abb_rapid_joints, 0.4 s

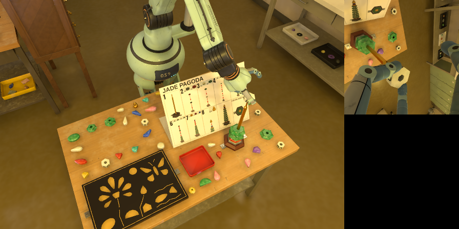R joints 4 23 89 42 62 -72, 542 111 330, 11 58 -81, 65 57 49, 70, tips 0 -9 146, 66 38 146, -37 23 149. Torso joints 270. Base. Camera 991 -418 1029, -55 26 -79, 44 90 -2
MoveAbsJ [3.8,23.1,89.1,41.7,62.2,-71.6], vmax, fine, tool0;
g_MoveTo 69.5;
Set_thumb [0.0,-9.1,145.7];
Set_index [65.5,37.9,146.2];
Set_middle [-36.8,23.2,148.7];
Set_torso [270.4];
Set_base [0.0,0.0,0.0];

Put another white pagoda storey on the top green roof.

MoveAbsJ [3.7,25.3,90.9,43.1,59.3,-74.7], vmax, fine, tool0;
g_MoveTo 54.6;
Set_thumb [0.0,-4.0,143.1];
Set_index [65.8,38.2,146.1];
Set_middle [-26.8,15.4,146.6];
